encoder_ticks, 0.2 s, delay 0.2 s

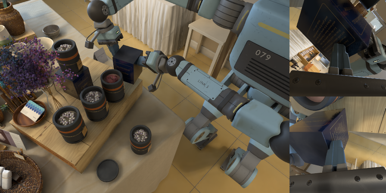R joints 108 81 -104 103 -67 94 -1, 490 -517 1008, -13 30 -95, 39 -86 -33, 0. L joints 89 -17 -98 81 39 -23 -1, 439 -410 997, 17 -91 -37, 58 -21 79, 0. Torso joints 211. Camera 841 47 1515, -43 -46 -78, -75 67 2
3279,2967,863,3216,1281,3113,2033,0,3060,1856,931,2973,2489,1788,2033,0,211

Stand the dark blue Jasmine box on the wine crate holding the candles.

3235,2967,851,3212,1274,3045,2064,0,3072,1838,854,2901,2560,1921,1982,0,211
